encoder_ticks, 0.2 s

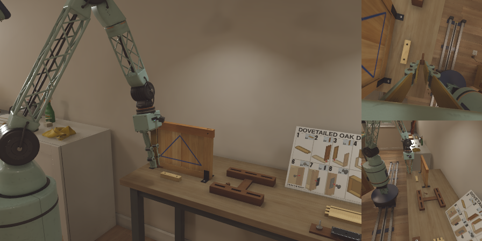R joints 26 25 133 -30 21 88, 504 -295 109, -2 -19 -98, -100 -7 4, 14. Torso joints 26. Base. Camera -594 -1089 673, 83 49 -26, 51 -86 0
2341,2336,3561,1707,2284,3049,14,26,0,0,2048

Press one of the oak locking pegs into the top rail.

2357,2321,3520,1669,2311,2858,0,26,0,0,2048
